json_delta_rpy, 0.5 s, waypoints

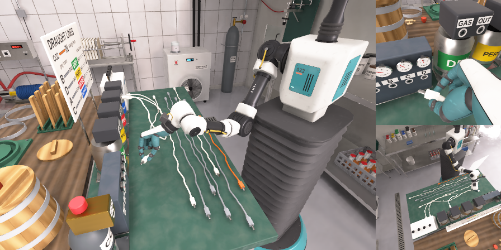R 640 -237 937, 46 27 -84, 50 -87 0, 4, tips 16 33 123, 16 60 125, 6 45 63, -10 43 56, -22 41 51. Base. Camera 826 289 1444, -49 -67 -56, -80 59 -1

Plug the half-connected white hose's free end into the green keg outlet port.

{"arm": {"position": {"x": -29.2, "y": -51.5, "z": 51.0}, "rotation": {"roll": -0.2, "pitch": 0.5, "yaw": -22.4}, "grip": 0.00, "thumb": {"thumb_x": 4.1, "thumb_y": 29.1, "thumb_z": -13.4}, "index": {"index_x": 5.8, "index_y": -30.3, "index_z": -16.0}, "middle": {"middle_x": 0.4, "middle_y": -0.4, "middle_z": 0.3}, "ring": {"ring_x": -0.3, "ring_y": -0.6, "ring_z": 0.1}, "little": {"little_x": 0.5, "little_y": -0.2, "little_z": 0.6}}}
